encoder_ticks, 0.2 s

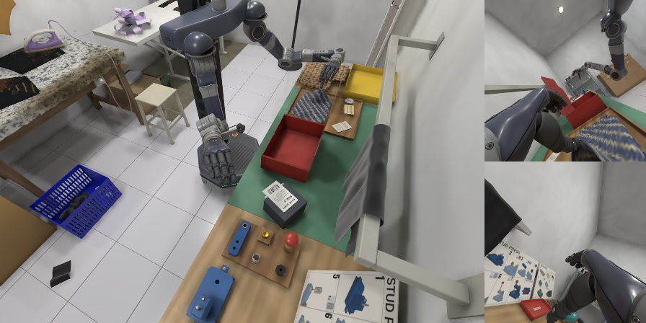R joints 37 37 13 98 14 -39 -18, 519 -617 288, 66 -56 -50, 39 -32 87, 96, tips 15 -12 123, 21 106 124, 4 106 125, -13 107 122, -28 104 102. L joints 54 50 -46 59 122 -101 -83, 491 234 130, 6 -76 -64, -5 64 -77, 67, tips 15 -6 125, 21 -88 126, 4 -88 125, -12 -89 121, -28 -90 109. Torso joints 466. Base. Camera 756 -882 817, -36 51 -78, 83 56 -2
2472,2468,2199,3159,2207,1608,1841,96,15,-12,123,21,106,124,4,106,125,-13,107,122,-28,104,102,2661,2619,1525,2717,3437,893,1101,67,15,-6,125,21,-88,126,4,-88,125,-12,-89,121,-28,-90,109,466,0,0,2048

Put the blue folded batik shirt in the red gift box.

2472,2468,2198,3159,2206,1608,1841,96,15,-12,123,21,106,124,4,106,125,-13,107,122,-28,104,102,2658,2613,1513,2747,3407,915,1109,64,15,-8,125,21,-86,126,4,-87,125,-12,-88,121,-28,-90,109,466,0,0,2048
